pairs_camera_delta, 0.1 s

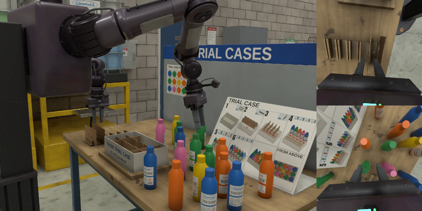R 160 72 1067, 18 98 9, -46 17 -87, 42. L -310 78 1443, -1 98 19, -82 10 -56, 26. Base. Camera 1290, 1 -98 -19

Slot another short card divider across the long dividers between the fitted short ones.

R: position x=+0 y=+0 z=+0 | L: position x=+0 y=+4 z=+1 | base forward=+0 left=+0 turn_left=+0.0
